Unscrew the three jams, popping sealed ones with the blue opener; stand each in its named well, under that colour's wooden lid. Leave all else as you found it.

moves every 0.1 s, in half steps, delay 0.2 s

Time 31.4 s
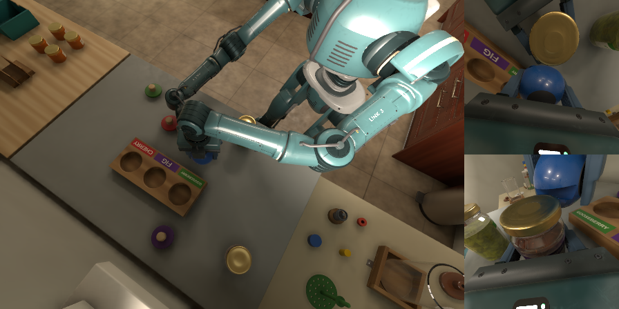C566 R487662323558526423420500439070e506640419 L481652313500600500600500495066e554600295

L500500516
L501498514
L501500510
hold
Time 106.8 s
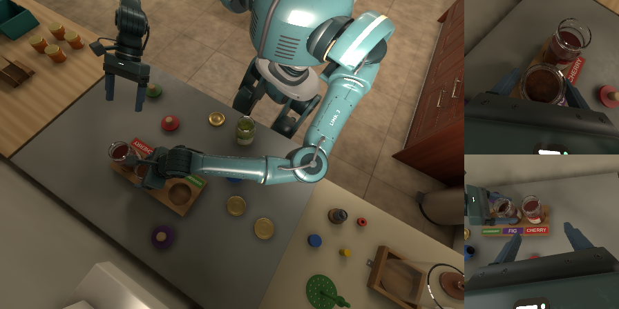C566 R424628344473572436408499538086e431583453 L435657302433573514522501598086e547615292

L535446492
L549428491501502498500
L563430502501508498500
L576450517499516497500
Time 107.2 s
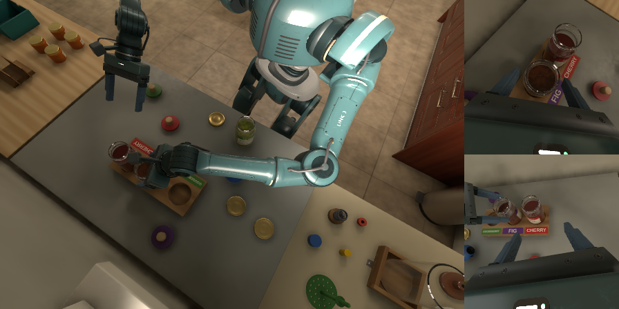C566 R424628344473572436408499538086e431583453 L440648300434574514522500598086e551612289

L587474530498526499500
L594492541499532497500
L598500546501534498500
L597502547501536498500
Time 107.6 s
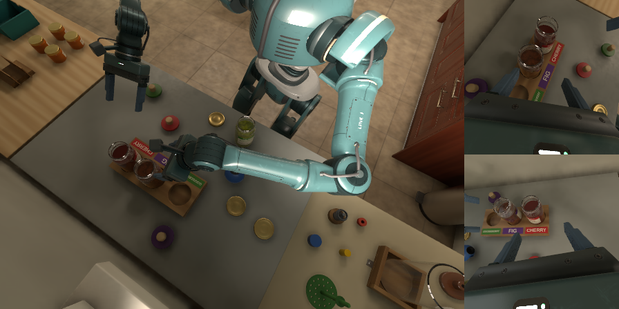C566 R424628344473572436408499538086e431583453 L455639304436574521532501595086e564608283

L597502547499536497500
L598500546499534497500
L598502546500534496500
L597502545500536496500
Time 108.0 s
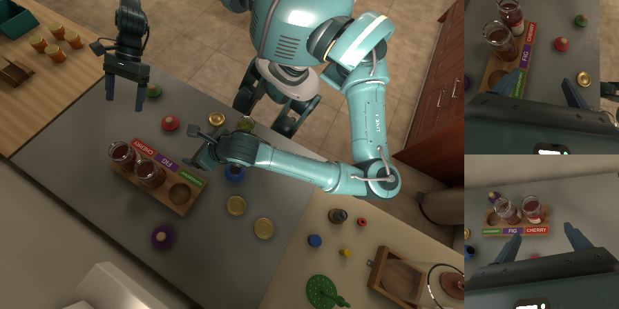C566 R424628344473572436408499538086e431583453 L476638313445575536555501583086e580608281

L599502544501536498500
L599500544501534498500e568488507
L599500544499534497500e562482508
L591502542499532497500
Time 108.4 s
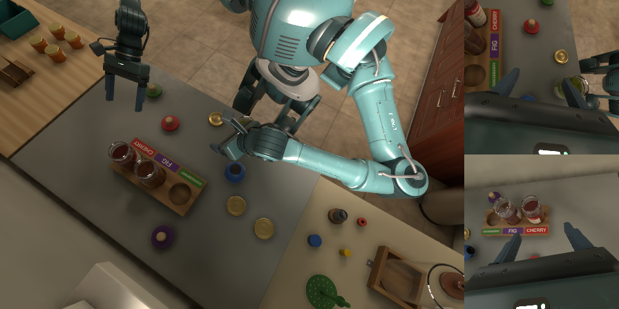C566 R424628344473572436408499538086e431583453 L501638324458576549576500565086e595607281

L570502531501526498500
L544500519501518498500
L522500510
hold
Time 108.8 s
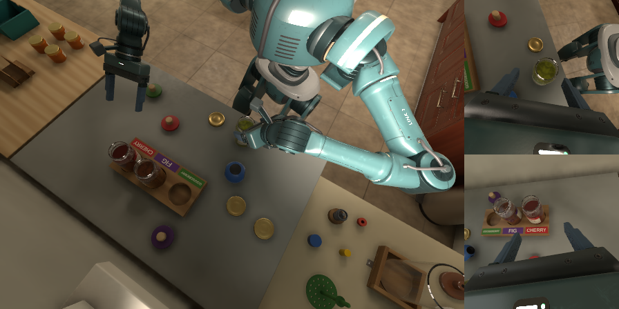C566 R424628344473572436408499538086e431583453 L518638332470577556588500548086e607604283

hold
hold
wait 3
L496516507500500500506
L491534516
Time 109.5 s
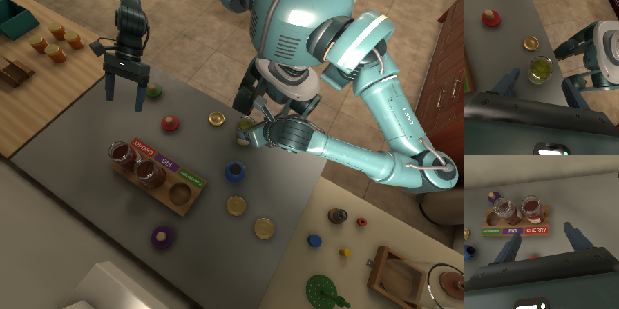C566 R424628344473572436408499538086e431583453 L519638333471577557589499546086e608604284

L486556529502500501500
L481572537
L481570537
L484558532
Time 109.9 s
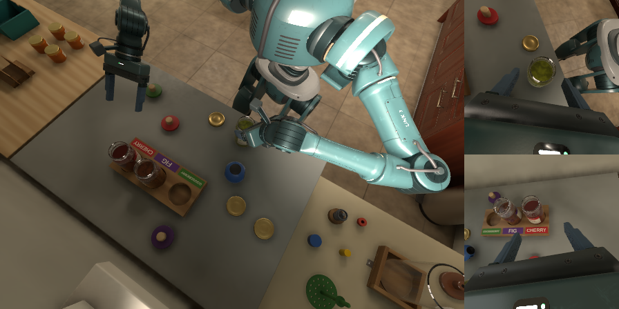C566 R424628344473572436408499538086e431583453 L517645336471577557589499546086e606607283

L490538522
L493520512
L496508507
hold
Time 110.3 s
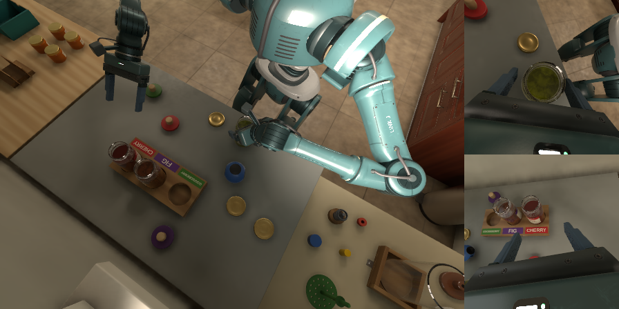C566 R424628344473572436408499538086e431583453 L514658343471577558589499545092e600614284

L500500500
hold
L501500498500500500467
hold
L500500500
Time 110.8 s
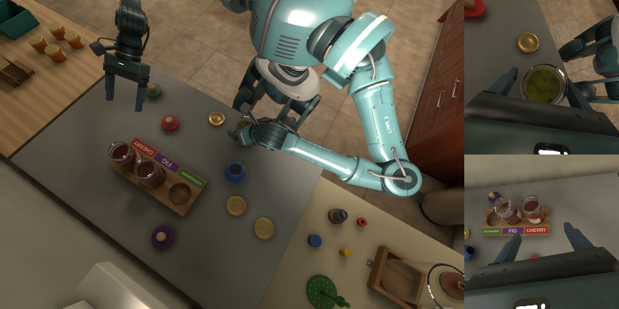C566 R424628344473572436408499538086e431583453 L513659344471577557589499546092e599615284

hold
hold
hold
L498498499
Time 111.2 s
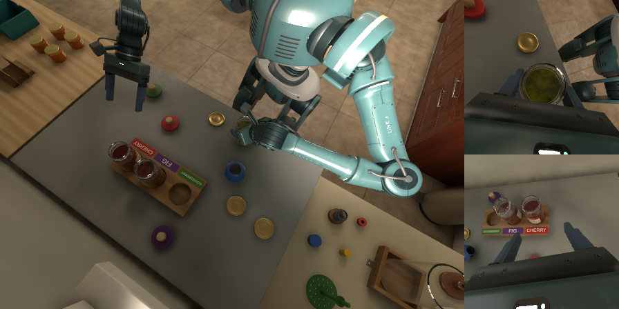C566 R424628344473572436408499538086e431583453 L514659344471577557589499546070e599615284

L498482499
L495462497499498502500
L478446490499486502500
L459438479500474500500e483474490
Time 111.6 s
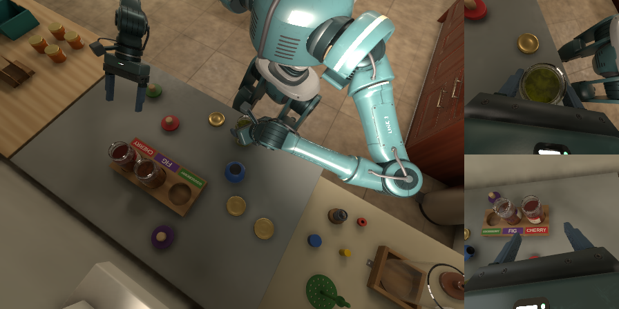C566 R424628344473572436408499538086e431583453 L513658344471577557589499546070e599615284

L445456470500468500500e477482491
L439478466502466501500e475494495
L437490465502464501500
L438492464499462502500
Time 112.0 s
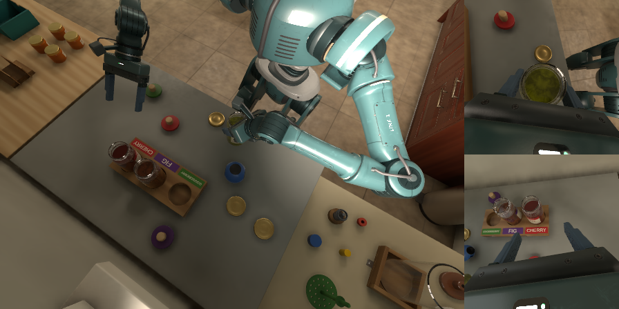C566 R424628344473572436408499539086e431583453 L504647339461577550578500562070e596611282

L440492465499462502500
L440490465500462500500
L440490465500464500500
L440492465499464502500
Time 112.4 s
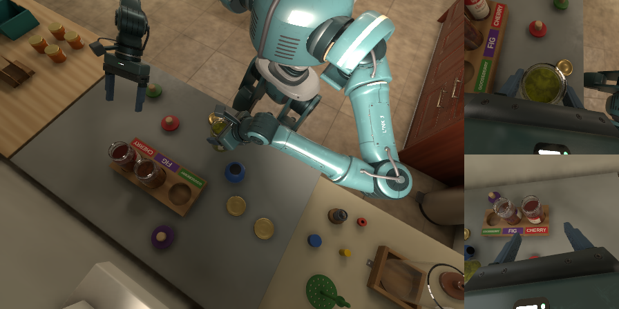C566 R424628344473572436408499538086e431583453 L490646331447576537558500582070e589611281

L441492466499464502500
L446490466500464500500
L460492474500472500500
L472494484500482500500
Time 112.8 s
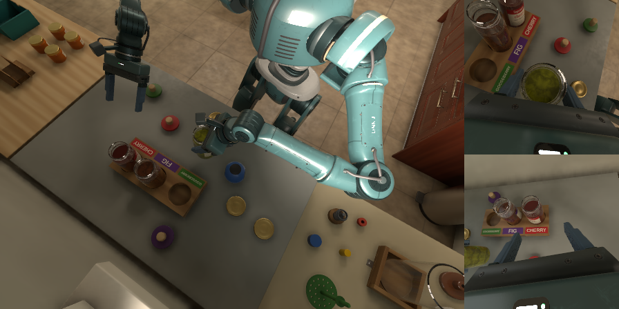C566 R424628344473572436408499538086e431583453 L477644323439576521533500594070e580612282

L488496493500492500500
hold
hold
hold
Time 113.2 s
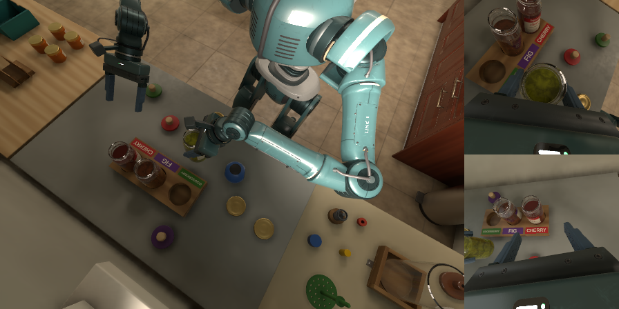C566 R424628344473572436408499538086e431583453 L471644320437576514522500598070e574613282

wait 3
L495498485
L487498467
L475498444e497490498
L466498427e492488498
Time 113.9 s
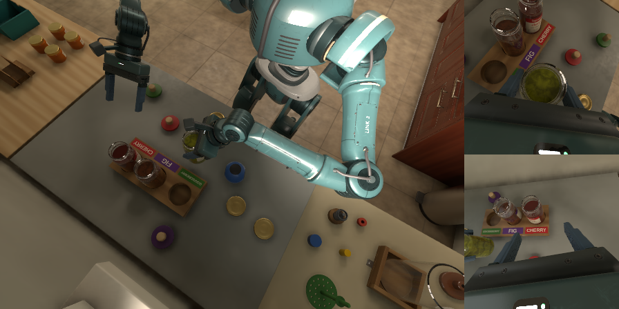C566 R424628344473572436408499538086e431583453 L471644319437577514522500598070e574613282

L464498419e487490499
L465500417
L463502416
L466508423
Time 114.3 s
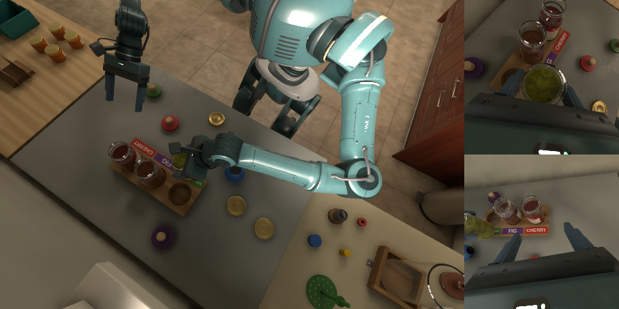C566 R424628344473572436408499539086e431583453 L463645302437577515522500598070e572611282

L477526447
L491544476
L499546497
L502536501
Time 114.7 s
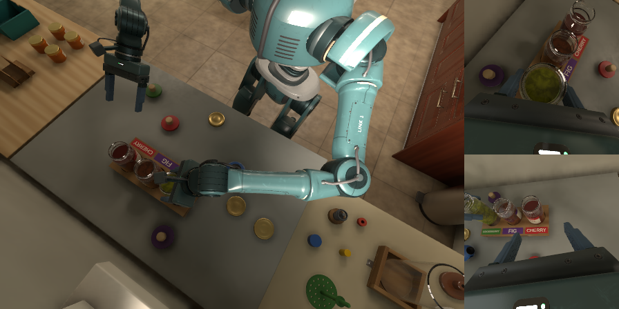C566 R424628344473572436408499539086e431583453 L457649288437577514522500598070e567612283

L502524501
L502514501
L502504501
hold
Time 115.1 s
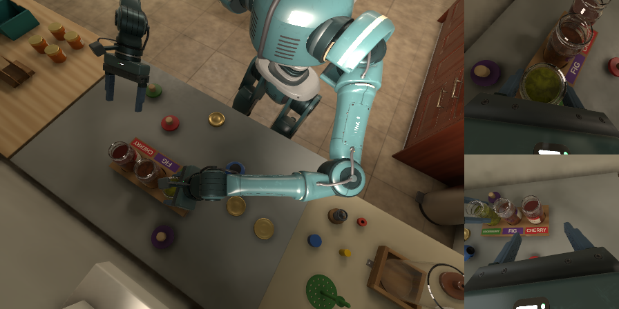C566 R424628344473572436408499538086e431583453 L457657288437576514522500598070e567616284

hold
L500498500
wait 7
R500500500500500500466 L500500500500500500516
hold
hold
hold
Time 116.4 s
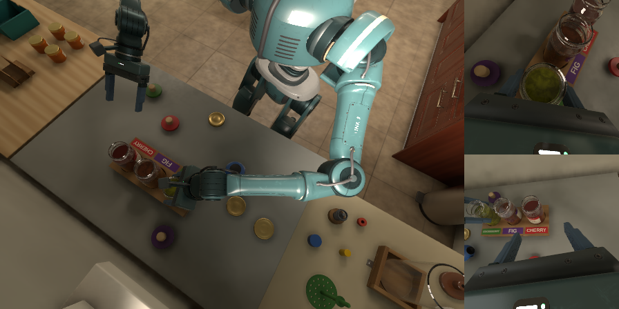C566 R424628344473572436408499538086e431583453 L457657288437576514522500598070e567616284

hold
hold
R502502501 L503498499
R510508506500496500500 L510488499
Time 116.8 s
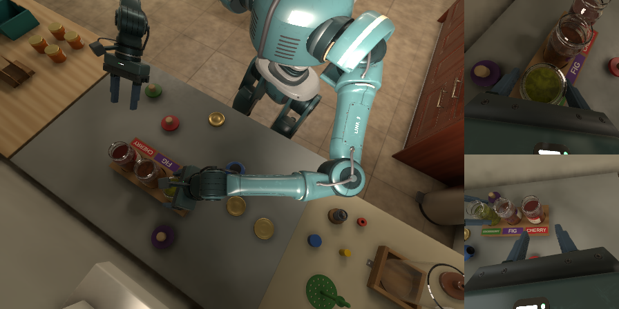C566 R424628344473572436408499538052e431583453 L457657288437576514522500598086e567616284

R521518515500490500500 L519470495
R536530526501484498500 L535444492
R548542533503478499500 L546426492
R553548536503476499500 L557422494
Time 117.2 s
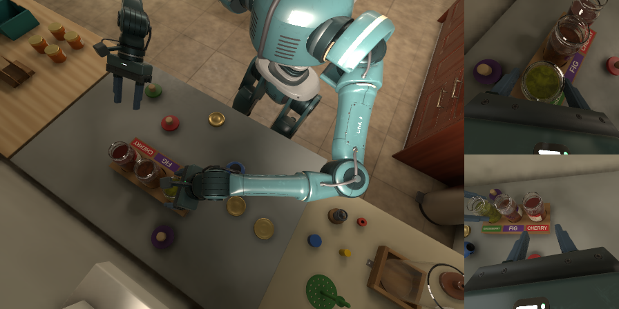C566 R426630345475572435406499535052e431584455 L459654287437576514522500598086e569615283

R553546536501476498500 L563426495
R553546536501476498500 L570436499
R550544534503478499500e508512526 L571444505
R538534527503482499500e506502517 L558460504
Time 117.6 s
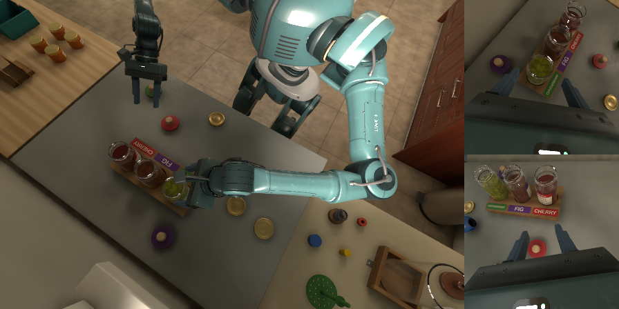C566 R437640353487573433402500519052e433589463 L471638285437576514522500598086e580608280

R525522517501488498500 L536476502
R511510509 L516490500
hold
L500500500
